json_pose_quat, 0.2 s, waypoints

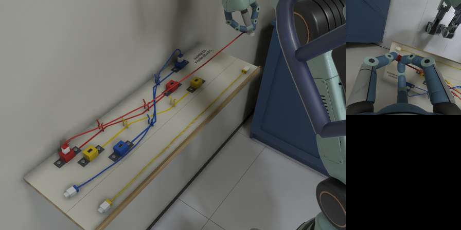R 383 -320 175, -28 -20 -94, 27 92 -27, 9, tips 0 -24 148, 7 -2 139, -6 -2 139. Base. Camera 65 558 728, 39 -60 -70, -84 -55 0
{"arm": {"position": [0.383, -0.320, 0.175], "rotation": [0.126, -0.154, -0.973, 0.120], "gripper": 0.009, "thumb": [0.000, -0.024, 0.148], "index": [0.007, -0.002, 0.139], "middle": [-0.006, -0.002, 0.139]}, "base": [0.000, 0.000, 0.000]}

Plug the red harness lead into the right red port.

{"arm": {"position": [0.419, -0.336, 0.162], "rotation": [0.123, -0.127, -0.976, 0.124], "gripper": 0.013, "thumb": [0.000, -0.023, 0.148], "index": [-0.010, -0.005, 0.128], "middle": [0.010, -0.005, 0.129]}}
